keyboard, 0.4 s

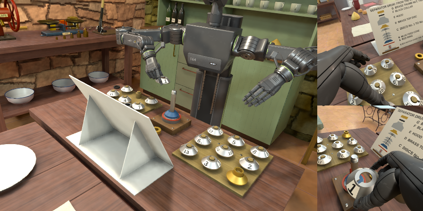R 45 390 1054, 52 85 -5, -11 0 -99, 44, tips 13 1 105, 13 79 106, 6 38 53, -9 35 47, -18 35 43. L 369 334 795, -37 87 34, 67 0 74, 81, tips 13 10 103, 18 -89 104, 3 -90 105, -11 -90 102, -24 -88 86. Base. Camera 1346, 3 45 89, 100 -8 0

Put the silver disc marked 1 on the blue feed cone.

R> d36 f11 s52 e4 x15 L> d1 s1
